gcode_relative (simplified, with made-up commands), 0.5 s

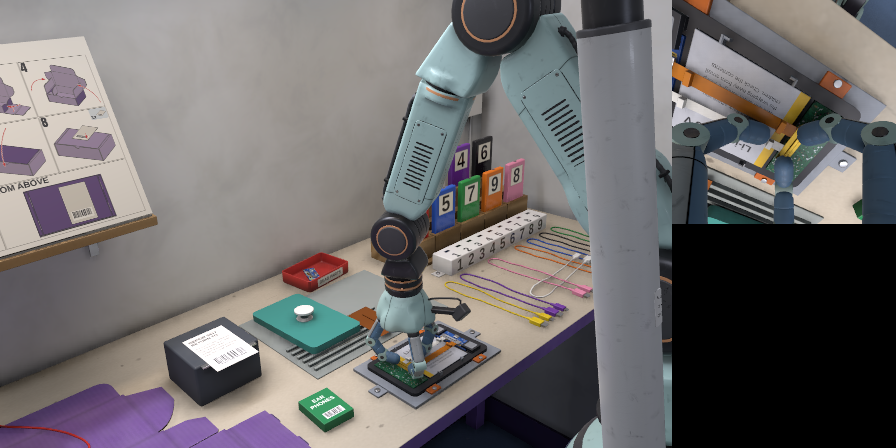R 325 38 817, 0 -6 -100, 3 100 -6, 28, tips 0 -22 133, 20 10 130, -19 11 130. Base. Camera -254 700 1426, 69 -62 -37, -68 -73 -5

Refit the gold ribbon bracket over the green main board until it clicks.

G91 G1 X0.0 Y3.6 Z16.8 A0.9 B-0.1 C0.0 S27.0
M100 (index) -0.6 0.6 2.0
M100 (middle) 0.1 0.4 1.2
